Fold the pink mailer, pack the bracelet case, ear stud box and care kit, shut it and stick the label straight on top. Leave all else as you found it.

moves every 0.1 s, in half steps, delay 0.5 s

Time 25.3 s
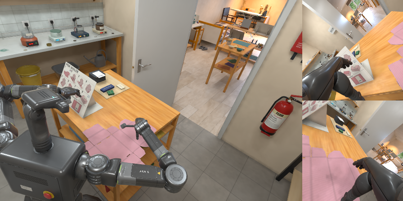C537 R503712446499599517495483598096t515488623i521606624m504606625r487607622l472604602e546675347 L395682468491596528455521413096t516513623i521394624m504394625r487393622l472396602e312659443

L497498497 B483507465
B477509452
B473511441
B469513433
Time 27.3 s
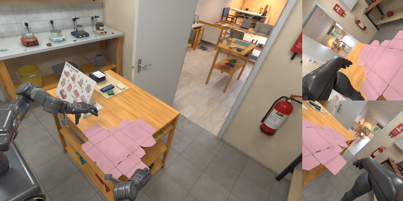C537 R509712359508599515546483587096t515488623i521606624m504606625r487607622l472604602e496675251 L428682433506596529417521448096t516513623i521394624m504394625r487393622l472396602e343659453

R511504530472500529500 L512520498506514506500
R514504533474504528500 L513520500506514506500
R517504536474510528500 L514522497506516506500
R521502537476514528500 L513524495508518506500
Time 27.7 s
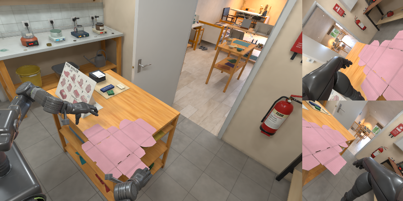C537 R509712359506599513546485588096t515488623i521606624m504606625r487607622l472604602e497675253 L428682433506595529417521449096t516513623i521394624m504394625r487393622l472396602e343659453

R523502536477520525500 L513524495510518505500
R526504538479522524500 L513524495511518507500
R527506539481526526500 L515526495511520507500
R527508539485528524500 L515526495510520505500
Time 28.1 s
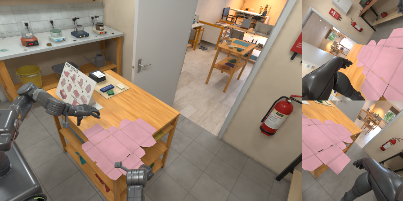C537 R511713364487599495548511587096t515488623i521606624m504606625r487607622l472604602e504675267 L431686432505594533411519458096t516513623i521394624m504394625r487393622l472396602e345661454

R526510538487530524500 L515526495510520505500
R526512538488530521500e506496559 L513526493510520505500
R525512536491532522500 L513526495510520505500
R527512535493534522500 L513526495511520502500
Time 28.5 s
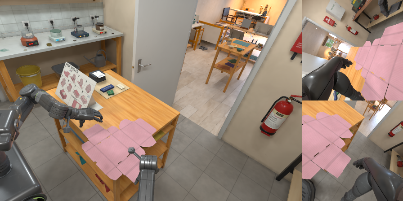C537 R516714372468593484556532576096t515488623i521606624m504606625r487607622l472604602e509675283 L434691432505592539406518471096t516513623i521394624m504394625r487393622l472396602e347664454

R527516535495534521500 L515526495511520502500
R525518536496534520500 L514528493511520502500
R523520534496534520500 L515526495511520502500
R523522534498534520500 L513526495513520502500e504506499
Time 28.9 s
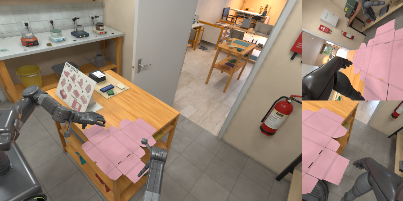C537 R520717379450585485563548561096t515488623i521606624m504606625r487607622l472604602e510674295 L438697431507589544402516485096t516513623i521394624m504394625r487393622l472396602e348666454

R520524533500534519500 L513526495513520502500e504508499
R518526532500536519500 L515526495513520502500
R517528530500536519500 L515528495511520500500
R516532533502536518500 L513528495513520500500
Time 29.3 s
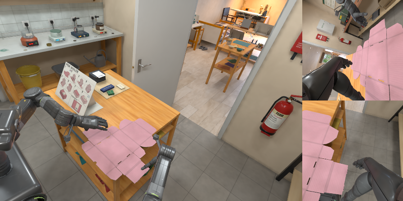C537 R525720386436576496568559544096t515488623i521606624m504606625r487607622l472604602e510676304 L441702430512586550401514499096t516513623i521394624m504394625r487393622l472396602e349670455

R514534533504536518500 L513528495513520500500
R511536530507536519500 L513528495513522500500
R508540529507536519500 L515530495513522500500
R507542527507536519500 L515530495514524497500
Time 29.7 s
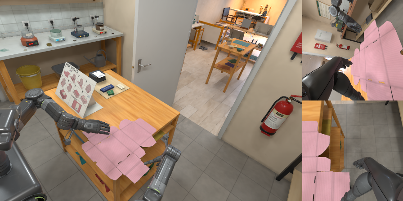C537 R529725393427567511567569527096t515488623i521606624m504606625r487607622l472604602e509679312 L445707430518582555402512514096t516513623i521394624m504394625r487393622l472396602e349672455

R504546530508536518500 L517532494514524497500
R504550530508536518500 L516532497516524497500
R500554530508536518500 L516534497516526497500
R497556529508534516500e492534503 L518534496515526495500
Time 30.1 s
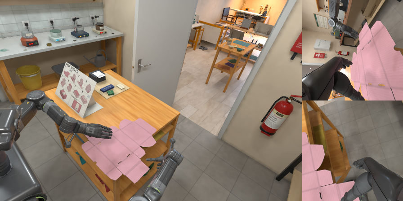C537 R531732400424557531563577514096t515488623i521606624m504606625r487607622l472604602e507685316 L448713429526577559405510528096t516513623i521394624m504394625r487393622l472396602e349675455

R493562528510534516500e491538499 L518536496515528495500e496518499
R490566527510534518500e489544500 L520538495516530492500e496518499
R487564524510532518500e485546501 L518536496514528493500e495518498
R488556519509528514500 L515534495513524493500
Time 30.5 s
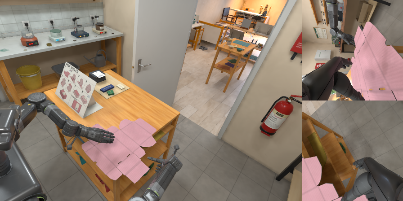C537 R533742407427545552554584504096t515488623i521606624m504606625r487607622l472604602e506692318 L452720429537570561411508545096t516513623i521394624m504394625r487393622l472396602e349680455

R491534512505518509500 L508518497509516495500
L501508497
hold
hold
